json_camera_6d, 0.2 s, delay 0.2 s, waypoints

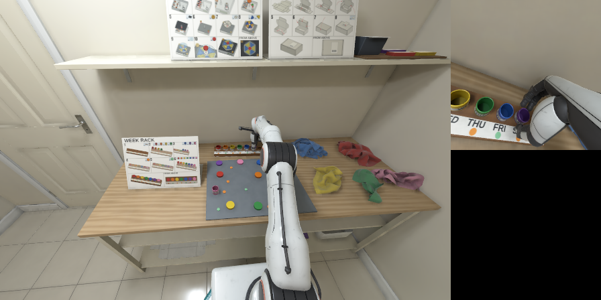R 213 -32 1122, 0 78 63, 27 -60 75, 45, tips 21 33 177, 33 99 178, 9 100 178, -14 59 84, -31 58 76. Base. Camera 736, 0 -78 -63
{"arm": {"position": [0.213, -0.032, 1.122], "rotation": [-0.963, -0.169, 0.210, 0.270, -0.604, 0.750], "gripper": 0.045, "thumb": [0.021, 0.033, 0.177], "index": [0.033, 0.099, 0.178], "middle": [0.009, 0.100, 0.178], "ring": [-0.014, 0.059, 0.084], "little": [-0.031, 0.058, 0.076]}, "base": [0.000, 0.000, 0.000]}

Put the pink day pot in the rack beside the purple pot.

{"arm": {"position": [0.194, -0.041, 1.081], "rotation": [-0.965, -0.163, 0.205, 0.262, -0.607, 0.750], "gripper": 0.062, "thumb": [0.022, 0.024, 0.177], "index": [0.033, 0.108, 0.178], "middle": [0.009, 0.108, 0.178], "ring": [-0.014, 0.059, 0.089], "little": [-0.030, 0.055, 0.081]}, "base": [0.000, 0.000, -0.001]}
